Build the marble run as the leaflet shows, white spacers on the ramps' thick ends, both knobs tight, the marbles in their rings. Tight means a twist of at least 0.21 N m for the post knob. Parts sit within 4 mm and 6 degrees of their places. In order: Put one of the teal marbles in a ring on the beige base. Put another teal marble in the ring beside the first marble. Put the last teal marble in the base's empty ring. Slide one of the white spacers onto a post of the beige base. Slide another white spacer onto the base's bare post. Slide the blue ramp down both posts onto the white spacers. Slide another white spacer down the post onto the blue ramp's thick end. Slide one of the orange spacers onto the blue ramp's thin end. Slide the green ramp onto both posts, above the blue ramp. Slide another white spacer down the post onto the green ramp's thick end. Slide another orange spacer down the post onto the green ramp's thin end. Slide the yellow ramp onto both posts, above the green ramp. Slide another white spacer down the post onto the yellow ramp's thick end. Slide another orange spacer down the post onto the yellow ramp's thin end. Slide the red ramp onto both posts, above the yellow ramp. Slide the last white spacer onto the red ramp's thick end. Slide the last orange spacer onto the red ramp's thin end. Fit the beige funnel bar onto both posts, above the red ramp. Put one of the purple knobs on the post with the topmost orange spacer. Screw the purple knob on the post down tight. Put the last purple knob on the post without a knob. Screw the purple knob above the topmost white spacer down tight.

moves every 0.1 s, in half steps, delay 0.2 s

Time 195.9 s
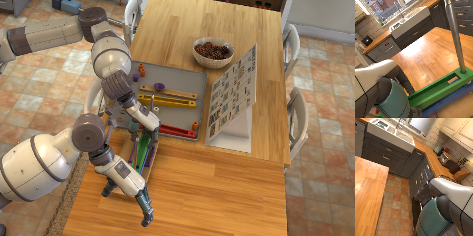C541 R495767456500600500585500447119t521486652i530630654m506630655e379772441 L505806558499600499402500518016t521467653i523418655m509444579e447759675

L484440502498500501500e490470503
L460434507494500502500i500501500e487468518
L434438515492498502500t500496500i500502500m500502514e482470538
L410450522488498503500t501491499i501507499m500502510e480478554
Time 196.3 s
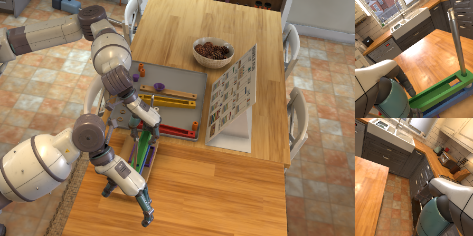C541 R495767456500600500585500447119t521486652i530630654m506630655e379772441 L503798559499600498402499518017t521469653i523418654m509444579e445754677

L398464529484498502500t500500501i500498500m499501511e477484565
L399472539483496505500m500500503
L437492562483496505500t499504501m500500503
L491520584483498505500
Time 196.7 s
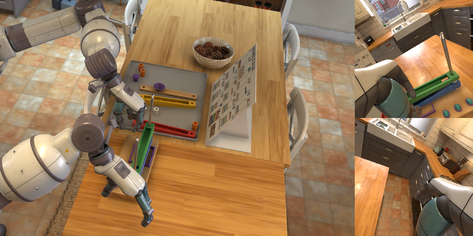C541 R495767456500600500585500447119t521486652i530630654m506630655e379772441 L482787564499599487401501516013t521466654i523418654m509446592e440751690

L533544601485498504500e472564612
L549550605485498504500e464562608
L550548602485498504500e459562603
L550548600485498504500e457566596
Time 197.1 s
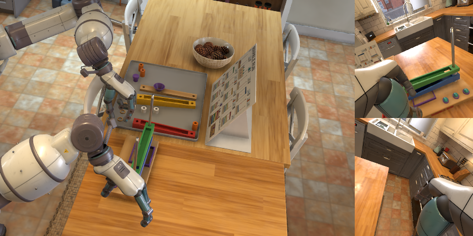C541 R495767456500600500585500447119t521486652i530630654m506630655e379772441 L483792580497597477401501514015t521467654i523416654m509446593e434761711

L550548600484496502500e454564588
L550548600484496502500e449560583
L550548600484498502500e447554576
L550548602486498502500e444552572
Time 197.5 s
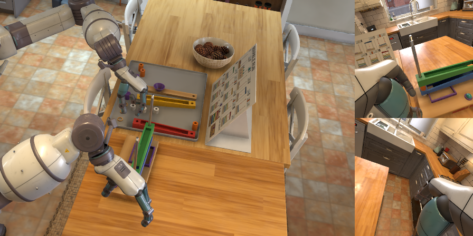C541 R495767456500600500585500447119t521486652i530630654m506630655e379772441 L495803602496594465401500512016t521467654i523416654m509446593e425774729

L550548600486496502500e445548564
L550550600485496500500e446544557
L549550598484496501500
L550548600484496501500
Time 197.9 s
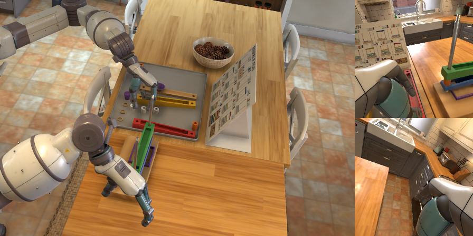C541 R495767456500600500585500447119t521486652i530630654m506630655e378772441 L504811620495590457401500510016t521467654i523416654m509446593e414784742

L547548597486496502500
L544542589486498502500
L536534573488498501500e474520520
L526526553492498500500
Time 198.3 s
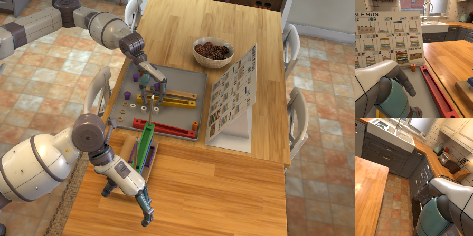C541 R495767456500600500585500447119t521486652i530630654m506630655e378772441 L513821640495585448400500508016t521467654i523416654m509446593e405792750

L515516531496498499500
hold
hold
hold
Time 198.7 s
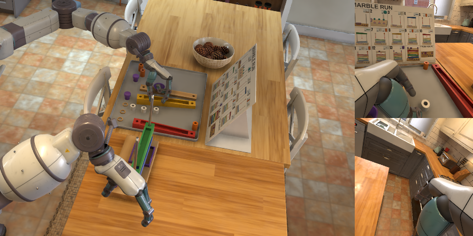C541 R495767456500600500585500447119t521486652i530630654m506630655e379772441 L518825649495582443400500508016t521467654i523416654m509446593e402794752

hold
L499502498
L498510484
L497518470
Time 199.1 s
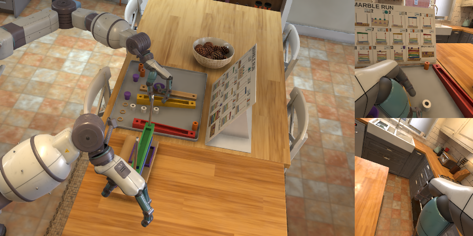C541 R495767456500600500585500447119t521486652i530630654m506630655e379772441 L518825649496582443400500507015t521467654i523416654m509446593e403794752

L498524463
L497524470
L498522478
L498518484
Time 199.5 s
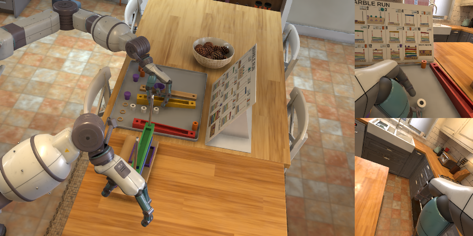C541 R495767456500600500585500447119t521486652i530630654m506630655e379772441 L518829644495582443400500507015t521467654i523416654m509446593e405796750

L500512492
hold
Lt500500499
hold
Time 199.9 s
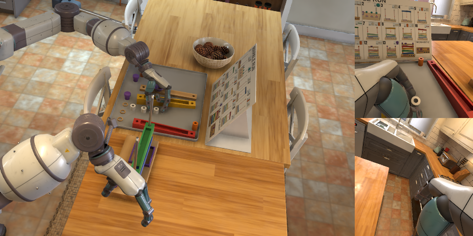C541 R495767456500600500585500447119t521486652i530630654m506630655e379772441 L518832641496582443400500507015t521467654i523416654m509446593e406797749

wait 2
Lt500499500
Lt500496500i500503500
hold
Lt500496500i500503500
Lt500496500i500503500
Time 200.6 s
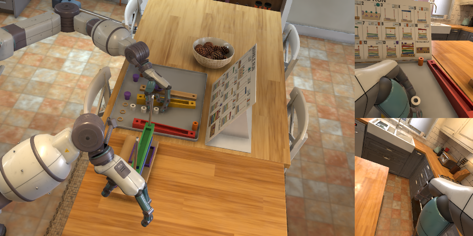C541 R495767456500600500585500447119t521486652i530630654m506630655e379772441 L518832641495582443400500507014t522466653i523418654m509446593e406797749

Lt500495500i500503500
Li501503501
Lt499494500i500504501
Lt499494500i500505500
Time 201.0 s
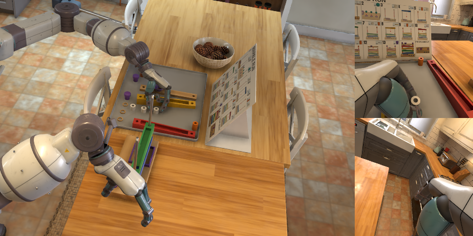C541 R495767456500600500585500447119t521486652i530630654m506630655e379772441 L517832641495582443400500507009t522463654i523422655m509446593e406797749

Lt499493499i500507499
Lt500495498i501505498m500500499
Lt500491497i501508497m500500497
Lt500489497i501509497m500501496
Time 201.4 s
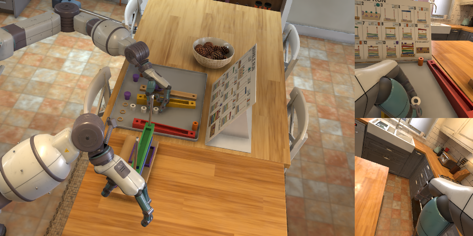C541 R495767456500600500585500447119t521486652i530630654m506630655e379772441 L517832641495582443400500507007t522462654i524425655m509446593e406797749

Lt500489497i501508498m500500496
Lm500500496
Lm500500496
hold
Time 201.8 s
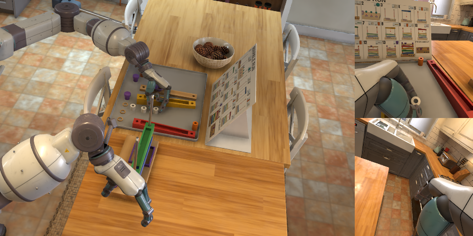C541 R495767456500600500585500447119t521486652i530630654m506630655e379772441 L518832641495582443400500507006t522462653i524425655m509446588e406797749

L500498500m500500496
L500480500e500486500
L501456498t500492498i501507498m500500496e502478499
L499432488500498500500t501493498m500499497e505472496
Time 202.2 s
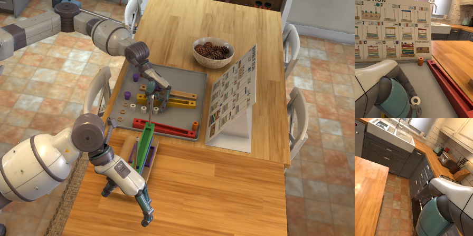C541 R495767456500600500585500447119t521486652i530630654m506630655e379772441 L518831641495582443400499507006t521461653i524425655m509446583e406796749

L493424475500496500500t501496499i501504499m500499499e514472490
L488416458500492500500t501495499i501505499m500499501e517468487
L484418444502490499500i501504499m500500503e524466481
L481414435500490500500i501505499e530458473
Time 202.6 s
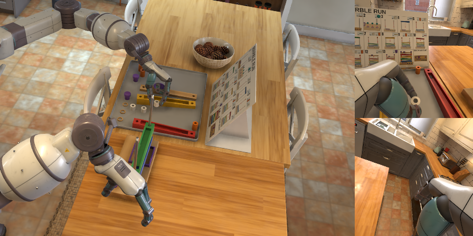C541 R495767456500600500585500447119t521486652i530630654m506630655e379772441 L516816636497582443400500504007t521462653i524424655m509445581e408790748

L481416433500490500500t501494498i501507498m500500501e531458470
L482414437500490500500t501493498m500500499e530454468
L482416437502490499500t501492498i501508497m500499498
L481414435500490500500t501491498i501509497m500499497
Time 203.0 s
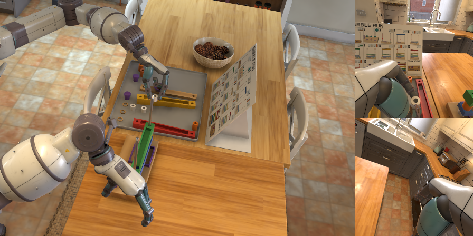C541 R495767456500600500585500447119t521486652i530630654m506630655e379772441 L513799623502582443400500497006t522462653i524424655m509445583e414782742

L481418435500488500500
L481416435500488500500m500500498e532446453
L481414435502490499500e531440449
L481414435502490499500e530440446
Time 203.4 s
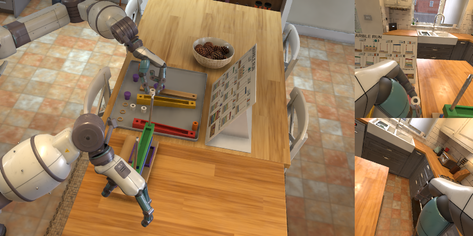C541 R495767456500600500585500447119t521486652i530630654m506630655e379772441 L509781610506582443401500489007t522461653i524425655m509444580e421772733

L482416437500490500500e528442444
L483424440500490500500e524446445
L485432448500490500500e519448449
L489450462t502492498i501507498e513458459
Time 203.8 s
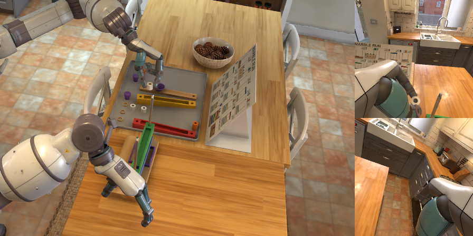C541 R495767456500600500585500447119t521486652i530630654m506630655e379772441 L505763595511582444402500481007t522461653i524425655m509444579e427760722

L492462473500496500500t502491498i501508498
L496482487m500500499
Lt501494499i500505499m500500501
L502500501t501496499i501504499m500500502
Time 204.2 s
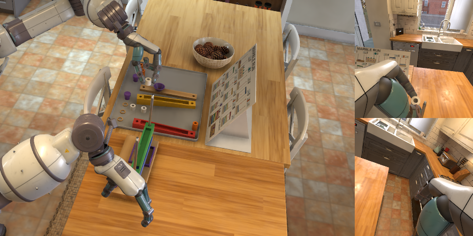C541 R495767456500600500585500447119t521486652i530630654m506630655e379772441 L504756590512582444402500478006t522461653i524424655m509444579e429753715

Li501505499m500501504
Lm500501504
hold
hold
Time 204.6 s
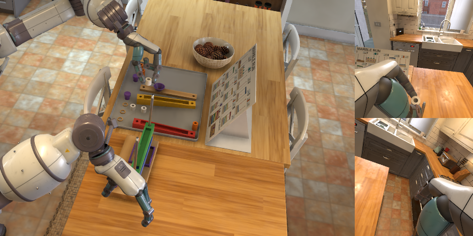C541 R495767456500600500585500447119t521486652i530630654m506630655e379772441 L504756591512582444402500478007t522462653i524424655m509446583e429754715

L512504482
L521508465
L523516458
L519520465
L512524482
